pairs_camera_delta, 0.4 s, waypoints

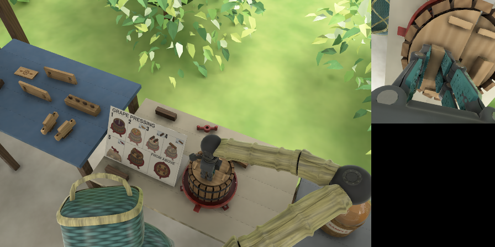R 98 221 1373, -1 59 81, 43 -73 54, 20. Base. Camera 2207, 0 -59 -81

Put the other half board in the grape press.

position x=+0 y=+6 z=+8 rotation rx=+0.1 ry=+0.0 rz=+0.0 grip=-19 | base forward=+0 left=+0 turn_left=+0.0
